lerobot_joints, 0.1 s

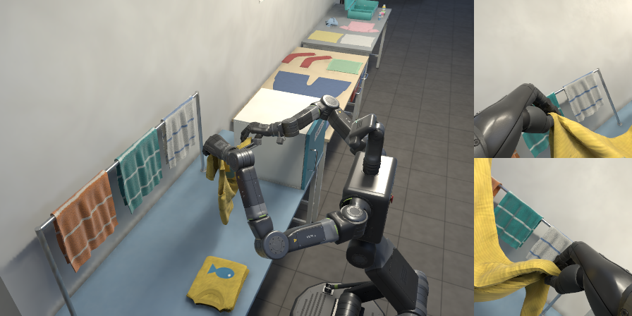R joints 115 35 -92 111 -139 67 -102, 568 -53 429, 59 12 -80, 78 16 60, 2, tips 16 36 125, 22 54 127, 2 54 128, -12 47 122, -28 49 109. L joints 94 49 -43 90 78 -62 24, 577 217 556, 49 -45 -75, -76 21 -62, 0, tips 12 -45 124, 22 -50 125, 4 -53 127, -13 -47 122, -28 -49 109. Torso joints 288. Base. Camera -47 1368 1439, 34 -74 -58, -91 -41 -2
{"right_j1.pos": 115.4, "right_j2.pos": 35.1, "right_j3.pos": -92.0, "right_j4.pos": 110.6, "right_j5.pos": -139.4, "right_j6.pos": 66.8, "right_j7.pos": -101.5, "right_grip.pos": 2, "right_thumb_x.pos": 15.6, "right_thumb_y.pos": 36.4, "right_thumb_z.pos": 125.4, "right_index_x.pos": 21.7, "right_index_y.pos": 53.8, "right_index_z.pos": 126.7, "right_middle_x.pos": 2.3, "right_middle_y.pos": 53.5, "right_middle_z.pos": 128.3, "right_ring_x.pos": -12.2, "right_ring_y.pos": 46.8, "right_ring_z.pos": 122.0, "right_little_x.pos": -28.0, "right_little_y.pos": 49.2, "right_little_z.pos": 109.4, "left_j1.pos": 94.4, "left_j2.pos": 49.0, "left_j3.pos": -43.4, "left_j4.pos": 90.4, "left_j5.pos": 78.0, "left_j6.pos": -62.2, "left_j7.pos": 23.9, "left_grip.pos": 0, "left_thumb_x.pos": 12.1, "left_thumb_y.pos": -44.5, "left_thumb_z.pos": 123.6, "left_index_x.pos": 22.0, "left_index_y.pos": -49.5, "left_index_z.pos": 125.4, "left_middle_x.pos": 3.6, "left_middle_y.pos": -53.1, "left_middle_z.pos": 126.8, "left_ring_x.pos": -12.8, "left_ring_y.pos": -47.4, "left_ring_z.pos": 121.8, "left_little_x.pos": -28.0, "left_little_y.pos": -48.8, "left_little_z.pos": 109.4, "t1.pos": 288.3, "forward.pos": 0.0, "left.pos": 0.0, "turn_left.pos": 0.0}

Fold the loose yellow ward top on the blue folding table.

{"right_j1.pos": 113.7, "right_j2.pos": 34.2, "right_j3.pos": -92.5, "right_j4.pos": 111.3, "right_j5.pos": -140.7, "right_j6.pos": 66.1, "right_j7.pos": -100.7, "right_grip.pos": 0, "right_thumb_x.pos": 22.0, "right_thumb_y.pos": 85.0, "right_thumb_z.pos": 96.5, "right_index_x.pos": 17.8, "right_index_y.pos": 23.6, "right_index_z.pos": 111.0, "right_middle_x.pos": 5.9, "right_middle_y.pos": 33.5, "right_middle_z.pos": 117.0, "right_ring_x.pos": -12.2, "right_ring_y.pos": 47.4, "right_ring_z.pos": 121.9, "right_little_x.pos": -27.7, "right_little_y.pos": 49.5, "right_little_z.pos": 109.4, "left_j1.pos": 100.1, "left_j2.pos": 47.6, "left_j3.pos": -47.0, "left_j4.pos": 91.0, "left_j5.pos": 69.8, "left_j6.pos": -68.7, "left_j7.pos": 29.5, "left_grip.pos": 0, "left_thumb_x.pos": 21.3, "left_thumb_y.pos": -86.4, "left_thumb_z.pos": 96.4, "left_index_x.pos": 17.7, "left_index_y.pos": -22.8, "left_index_z.pos": 110.8, "left_middle_x.pos": 5.2, "left_middle_y.pos": -36.3, "left_middle_z.pos": 118.1, "left_ring_x.pos": -12.8, "left_ring_y.pos": -48.1, "left_ring_z.pos": 121.8, "left_little_x.pos": -27.5, "left_little_y.pos": -49.6, "left_little_z.pos": 109.3, "t1.pos": 288.3, "forward.pos": 0.0, "left.pos": -0.1, "turn_left.pos": 0.0}
